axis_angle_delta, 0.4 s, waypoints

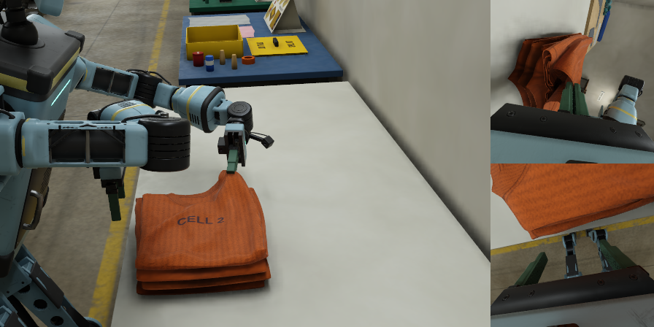R 224 58 894, 0 1 -100, 5 -100 -1, 100. L 498 146 924, -15 -93 -33, -6 -33 94, 2. Base. Camera 495 -1258 1584, 3 91 -41, 100 -4 -3

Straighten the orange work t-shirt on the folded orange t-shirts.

right position: 0.0 0.0 0.0
left position: 2.0 0.4 -0.5; rotation: 0.85 0.27 -0.45 0.1; gripper: 0.4
base: 0.0 0.0 0.0
